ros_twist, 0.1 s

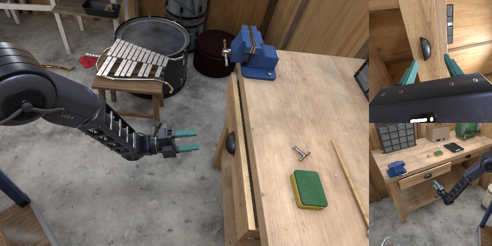R 256 851 36, 63 75 22, -23 -10 97, 66. Camera 563 438 749, -42 48 -77, 67 74 9

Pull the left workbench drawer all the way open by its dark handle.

twist: {linear: {x: 0.080, y: 0.057, z: 0.000}, angular: {x: 0.44, y: 0.01, z: -0.19}}
gripper: {position: 0.066}
